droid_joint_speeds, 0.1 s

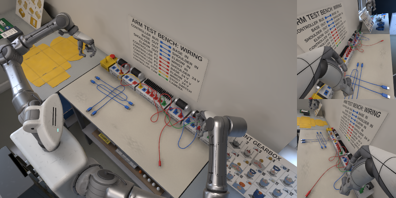R joints 50 78 -18 106 117 -83 2, 562 -332 1123, -25 23 -94, 67 74 0, 10, tips 17 32 122, 18 69 123, 7 47 80, -11 43 71. L joints 43 93 -20 101 131 -80 -15, 521 418 1123, -25 -23 -94, -68 74 0, 10, tips 17 -32 122, 18 -70 124, 7 -47 80, -11 -44 71. Torso joints 680. Base. Camera 11 -544 2058, 45 42 -79, 68 -73 0

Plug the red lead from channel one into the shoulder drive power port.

[-0.01, 0.01, 0.01, -0.01, 0.01, 0.00, -0.02, 0.90, 0.000, 0.000, 0.000, 0.000, 0.000, 0.000, 0.000, 0.000, 0.000, 0.000, 0.000, 0.000, 0.01, 0.00, 0.00, 0.03, -0.01, 0.01, 0.03, 0.90, 0.000, 0.000, 0.000, 0.000, 0.000, 0.000, 0.000, 0.000, 0.000, 0.000, 0.000, 0.000, 0.000, 0.000, 0.000, 0.00]
